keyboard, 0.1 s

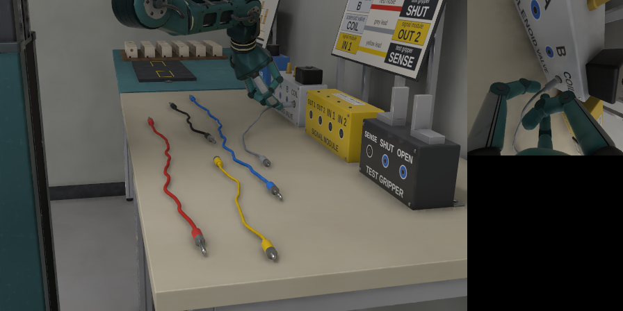R 110 268 1329, 58 81 5, 64 -42 -64, 22, tips 0 -17 145, -19 -11 99, -17 10 153. Base. Camera 1145, 0 29 96, 100 -1 0

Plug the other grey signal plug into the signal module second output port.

> a4 r10 s1
